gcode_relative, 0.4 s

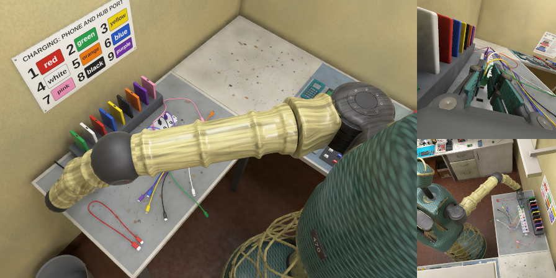R 656 -501 76, -77 -63 -11, -64 77 0, 15. Camera 506 108 1117, -17 -51 -84, -98 20 7

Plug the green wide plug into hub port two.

G91 G1 X-2.6 Y-0.9 Z-6.0 A0.0 B0.0 C0.0 S12.0
